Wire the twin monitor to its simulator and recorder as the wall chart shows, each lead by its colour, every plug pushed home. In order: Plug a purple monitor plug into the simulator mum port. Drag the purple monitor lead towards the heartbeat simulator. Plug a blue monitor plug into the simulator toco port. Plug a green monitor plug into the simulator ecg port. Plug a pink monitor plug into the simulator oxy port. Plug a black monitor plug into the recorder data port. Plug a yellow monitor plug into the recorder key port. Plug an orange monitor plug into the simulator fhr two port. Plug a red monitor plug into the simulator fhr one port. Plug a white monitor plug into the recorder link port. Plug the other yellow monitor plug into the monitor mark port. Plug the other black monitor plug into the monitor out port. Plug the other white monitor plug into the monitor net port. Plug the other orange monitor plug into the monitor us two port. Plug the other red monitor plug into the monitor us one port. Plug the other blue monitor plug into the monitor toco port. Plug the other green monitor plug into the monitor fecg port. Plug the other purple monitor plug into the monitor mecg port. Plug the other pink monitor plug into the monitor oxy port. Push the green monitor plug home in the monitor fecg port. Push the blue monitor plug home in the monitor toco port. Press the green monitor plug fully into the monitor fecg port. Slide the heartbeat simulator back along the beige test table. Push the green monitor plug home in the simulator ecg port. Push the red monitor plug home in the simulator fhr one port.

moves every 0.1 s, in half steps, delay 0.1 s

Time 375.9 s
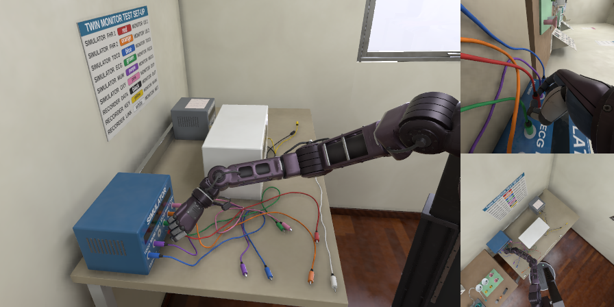C530 R453657410426567507486495401003t517528590i516548592m506538553r491537546l481536543e552615433

Rt500513493i503487492m500500499
Rt499509496i502491495l500500499
Rt499510495i502489494
hold
Rl501500501
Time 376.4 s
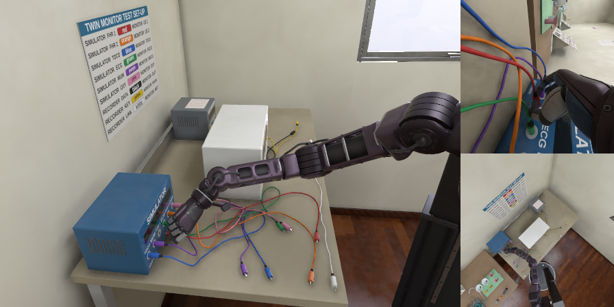C530 R453657410426567507486495401002t514528590i520547592m506538552r491537546l481536542e552615433

R503498500
hold
hold
R501500498
hold
